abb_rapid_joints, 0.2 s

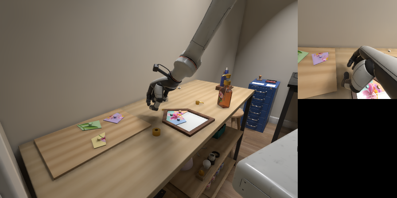R joints -6 28 120 -25 -14 58, 665 128 67, 8 35 -93, 98 -20 1, 11, tips 24 44 154, 25 90 156, 9 62 105, -14 57 93, -30 55 85. Torso joints 525. Base. Camera 48 454 387, 83 -43 -36, -47 -88 -1
MoveAbsJ [-5.6,27.9,120.2,-25.2,-13.5,57.9], vmax, fine, tool0;
g_MoveTo 10.6;
Set_thumb [23.9,44.0,154.3];
Set_index [24.9,89.8,156.3];
Set_middle [9.0,61.9,105.2];
Set_ring [-13.8,57.2,93.4];
Set_little [-30.3,55.4,84.6];
Set_torso [524.7];
Set_base [0.0,0.0,0.0];

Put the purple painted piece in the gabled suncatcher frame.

MoveAbsJ [-6.3,31.4,114.4,-46.3,-15.0,75.0], vmax, fine, tool0;
g_MoveTo 10.5;
Set_thumb [24.0,43.6,154.3];
Set_index [24.8,88.7,156.1];
Set_middle [8.8,62.2,105.1];
Set_ring [-13.8,57.2,93.5];
Set_little [-30.1,55.4,84.7];
Set_base [-0.1,0.0,0.0];
